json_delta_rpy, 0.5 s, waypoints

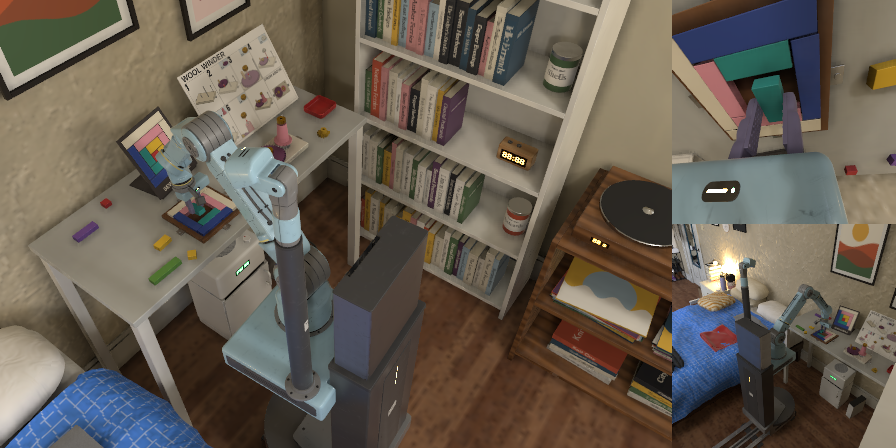R 542 -101 54, -14 1 -99, 7 100 0, 24. Base. Camera -536 758 1393, 37 -57 -73, -84 -54 -1

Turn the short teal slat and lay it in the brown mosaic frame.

{"arm": {"position": {"x": 0.8, "y": 0.0, "z": -10.9}, "rotation": {"roll": 0.0, "pitch": 0.0, "yaw": 0.1}, "grip": 0.00}, "base": {"forward": -0.3, "left": 0.0, "turn_left": 0.0}}
